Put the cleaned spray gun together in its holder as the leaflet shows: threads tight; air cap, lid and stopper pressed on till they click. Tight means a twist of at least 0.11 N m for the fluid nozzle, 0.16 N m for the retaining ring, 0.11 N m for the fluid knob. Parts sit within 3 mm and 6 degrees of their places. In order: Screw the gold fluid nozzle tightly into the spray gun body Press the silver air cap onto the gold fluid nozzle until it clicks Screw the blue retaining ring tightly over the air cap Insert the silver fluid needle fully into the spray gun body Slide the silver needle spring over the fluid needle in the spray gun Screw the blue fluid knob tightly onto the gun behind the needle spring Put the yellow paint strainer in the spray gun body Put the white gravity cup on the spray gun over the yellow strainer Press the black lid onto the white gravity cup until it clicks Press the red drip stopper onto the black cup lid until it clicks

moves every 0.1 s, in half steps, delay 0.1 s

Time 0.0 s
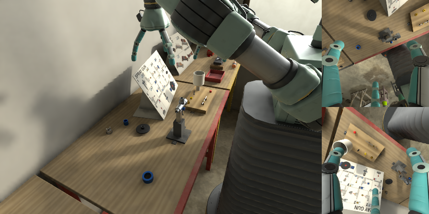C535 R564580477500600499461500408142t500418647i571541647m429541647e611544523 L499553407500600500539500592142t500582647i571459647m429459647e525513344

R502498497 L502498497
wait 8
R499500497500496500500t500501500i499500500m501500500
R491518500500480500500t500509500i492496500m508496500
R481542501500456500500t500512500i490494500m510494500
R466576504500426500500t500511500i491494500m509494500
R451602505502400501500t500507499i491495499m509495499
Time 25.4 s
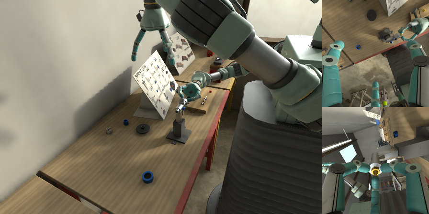C535 R527620435455499411557577471026t500479633i518510633m482511632e619617512 L499553407500600500539500592142t500582647i571459647m429459647e525513344

R501498498576502651500
R501498498576502651500
R501498498576502651500
R501498498577502649500
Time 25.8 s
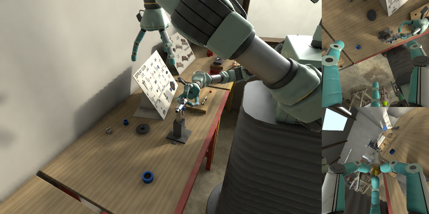C535 R527620434455499411485599507026t500479633i518510633m482511632e620623508 L499553407500600500539500592142t500582647i571459647m429459647e525513344

R501496498577502649500
R501496498574502642500e498524476
R504498497555500607500
R501498498534500565500
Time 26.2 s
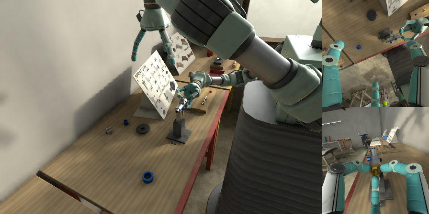C535 R527620435455499411424553538026t500479633i518510633m482511632e621628504 L499553407500600500539500592142t500582647i571459647m429459647e525513344

R503498499
hold
hold
hold
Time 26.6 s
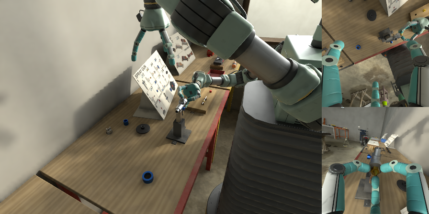C535 R527620435455500411416534542026t500479633i518510633m482511632e621629503 L499553407500600500539500592142t500582647i571459647m429459647e525513344

R502496497489500482500t500505500i496498500m503498501
R500498496482500467500i495497500
R501498494481500464500t500505500m504497500
R498498495487500474500t500504500i495497500m505497500
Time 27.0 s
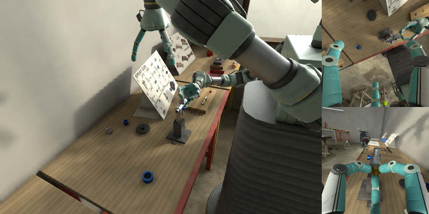C535 R527620434455499411419543540018t500483633i515508633m484509633e621629503 L499553407500600500539500592142t500582647i571459647m429459647e525513344

R500498496490500481500t500499500i499500500m505497500
R500498496488500477500t500501498i496498497m503498498
R502498497472500443500t500506495i491496493m507496493
R502496497454498407500t500508495i489495492m508495492
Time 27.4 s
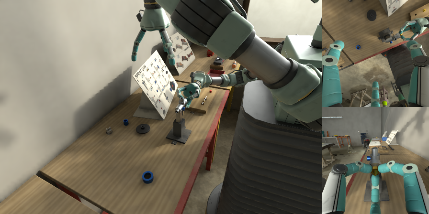C535 R526620434455499411425555537016t500484633i514507633m487508633e621628503 L499553407500600500539500592142t500582647i571459647m429459647e525513344

R502496497437498375500m508495494
R501496498427498360500t500506497i490496494
R501498498425498352500t500506496i489495493m508493494e489464528
R503498499424498349500t500507496i488494492m510492493
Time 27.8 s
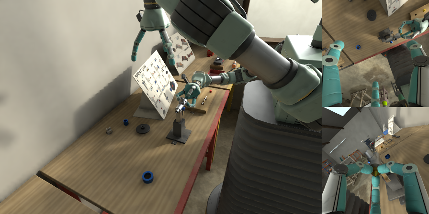C535 R526620434455499410471595513014t500485632i513506632m488508632e620625506 L499553407500600500539500592142t500582647i571459647m429459647e525513344

R503498499424498349500t500508495i487494491m511492492
R503498499424500349500
R501496498424500349500i486496491m510491492
R501496498424498349500m509491492
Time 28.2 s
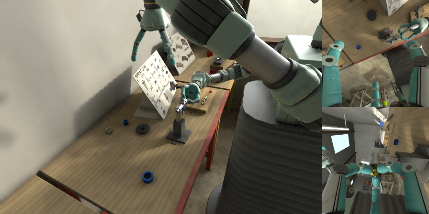C535 R526620434455499411546586476013t500485632i514505632m489509632e619620510 L499553407500600500539500592142t500582647i571459647m429459647e525513344

R501496498424498349500
R503498499424498349500
R503498499424498349500e479448525
R503498499424498349500
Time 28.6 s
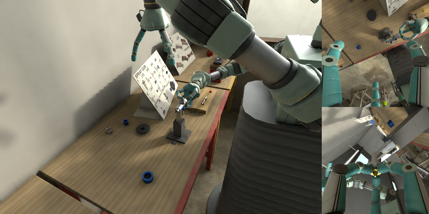C535 R526620434455499411588517456013t500485632i514505632m489509632e617614514 L499553407500600500539500592142t500582647i571459647m429459647e525513344

R503498499424498349500i485497491m508490492
R501498498424498349500
R501498498424498349500
R501498498424498349500
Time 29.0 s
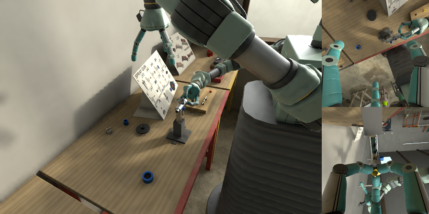C535 R526620434455499411569436466013t500485632i513505632m488508632e615606517 L499553407500600500539500592142t500582647i571459647m429459647e525513344

R503498499424498349500
R503498499424498349500i485498491m509489492
R503498499424498349500
R501498498429498357500
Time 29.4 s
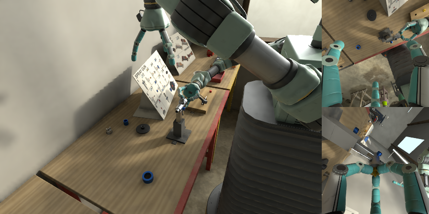C535 R526620434455499411501400501013t500485632i513506632m488508632e611599519 L499553407500600500539500592142t500582647i571459647m429459647e525513344

R501498498446498392500
hold
hold
Rt500507495i487497492m508489492
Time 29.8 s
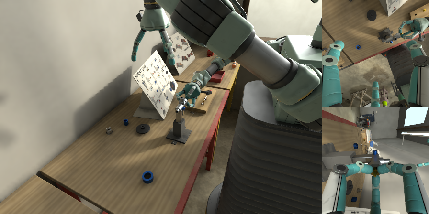C535 R526620434455499410449418526013t500485632i513506632m488508632e608593520 L499553407500600500539500592142t500582647i571459647m429459647e525513344

Rt500505497i490499495m505490494
Rt500506496i489498494m506490493
Rt500505497i491498495m506493495
R503498499t500502499i497499498m503498498
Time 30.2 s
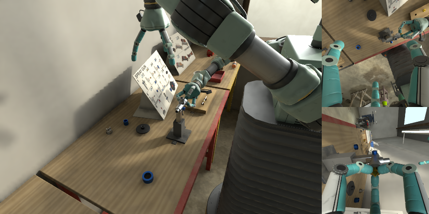C535 R526620434456499410447419527013t500485632i512507632m487507632e608592520 L499553407500600500539500592142t500582647i571459647m429459647e525513344

Rt500499500i501500500m500501500
R503498502t500498500i502501500m499502500
R503496502503500506500t500496500i503501500m498502500
R504496500520500541500t500496500i503502500m497502500
R503496499542502581500m497502500
R504498497559502616500t500498500
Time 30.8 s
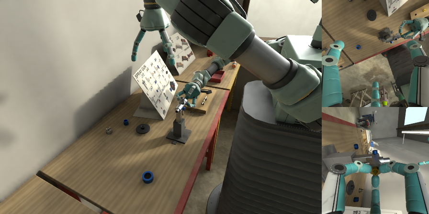C535 R527620434456499410450417525020t500481632i516508632m485509632e608592520 L499553407500600500539500592142t500582647i571459647m429459647e525513344

R501496498568502632500i501501500m498501500
R501498498570502640500i501501500
R501498498572502641500
R501498498573502644500
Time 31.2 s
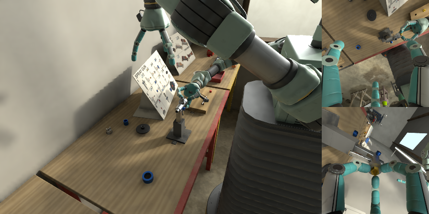C535 R527620434455499411509400496025t500479632i518510632m482511632e612599520 L499553407500600500539500592142t500582647i571459647m429459647e525513344

R501498498574502642500e513542485
R501496498574502642500
R501496498574502642500
R502496497573500644500
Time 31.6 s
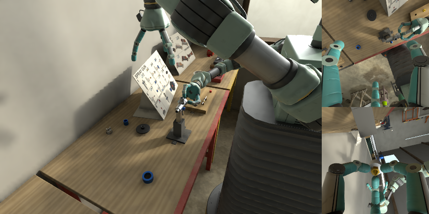C535 R527620434455499411571439465026t500479632i518510632m482511632e615606517 L499553407500600500539500592142t500582647i571459647m429459647e525513344

R502498497573500644500
R501498498573502644500
R501498498573502644500
R501498498573502644500
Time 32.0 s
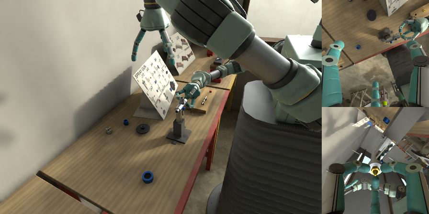C535 R527620434456499410588517456026t500479632i518510632m482511632e617612514 L499553407500600500539500592142t500582647i571459647m429459647e525513344

R501498498574502642500
R501498498574502642500e505538475
R501498498572502641500
R501498498573502644500
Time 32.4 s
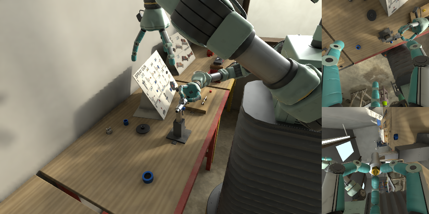C535 R527620434455500411548584475026t500479632i518510632m482511632e619619511 L499553407500600500539500592142t500582647i571459647m429459647e525513344

R501498498573502644500
R501496498573502644500
R501498498570502636500
R502496497552500603500
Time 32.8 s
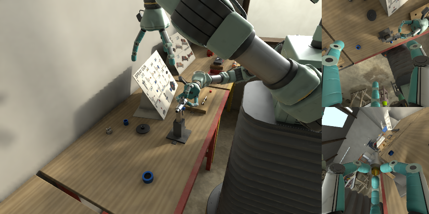C535 R527620434455499411478597510026t500479632i518510632m482511632e621625507 L499553407500600500539500592142t500582647i571459647m429459647e525513344

hold
hold
R503498499506500510500
hold
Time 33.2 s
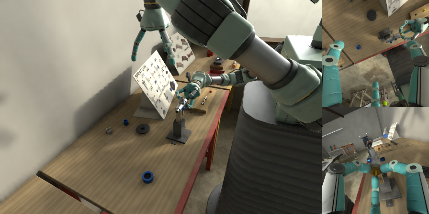C535 R527620434455499411440574530026t500479632i518510632m482511632e621628504 L499553407500600500539500592142t500582647i571459647m429459647e525513344

hold
hold
R500496496495500493500t500504500i496498500m503498500
R500496496493500484500t500505500m504497500
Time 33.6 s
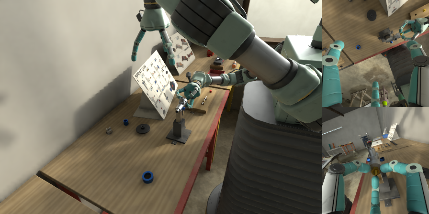C535 R527620435455499411439573530025t500479632i518510632m482511632e621628504 L499553407500600500539500592142t500582647i571459647m429459647e525513344

R498496495493500484500i496498500
R500498496493500487500t500504500i496498500m504498500
R500498496493500487500t500498500i496498500m500501500
R502498497489500478500t500500499i497498498m503498498
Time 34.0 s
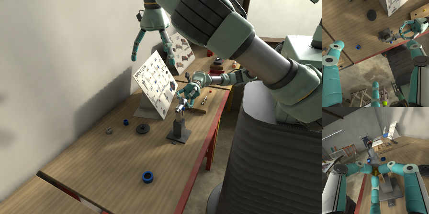C535 R526620434455499411444578528016t500484633i514508633m485508633e621627504 L499553407500600500539500592142t500582647i571459647m429459647e525513344

R502498497471500445500t500505496i492496494m508495494e491484511
R502498497454498407500t500508495i490495492m511493492
R502496497436498377500t500507496m510494493
R501496498430498360500i491497494
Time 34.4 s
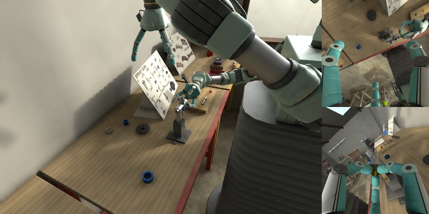C535 R526620434455499410469594515014t500485631i513506631m487508631e620626506 L499553407500600500539500592142t500582647i571459647m429459647e525513344

R501496498427500353500t500507496i489496493m509492493
R501496498426500350500t500508496i488496492m510491492
R503498499424500349500t500509494i486495490m512490490
R503498499424498349500e485456526
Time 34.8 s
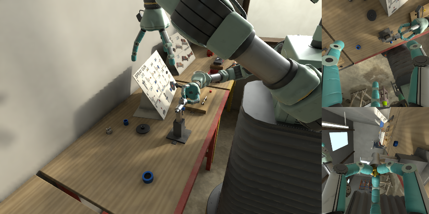C535 R526620434455500411541589479013t500485631i513505632m488509631e619620510 L499553407500600500539500592142t500582647i571459647m429459647e525513344

R503498499424498349500m511490491
R501498498424498349500i485496490m510489491
R501498498424500349500
R501498498424500349500
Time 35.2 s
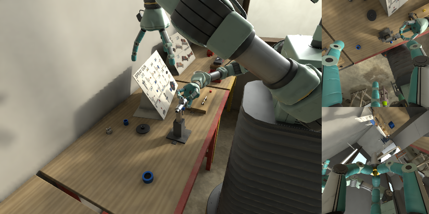C535 R526620434456499410587523457013t500485631i514505632m489509631e617614513 L499553407500600500539500592142t500582647i571459647m429459647e525513344

R502498497424498349500
R502498497424498349500
R501498498424498349500i484497490m509488491e474446518
R501498498424498349500
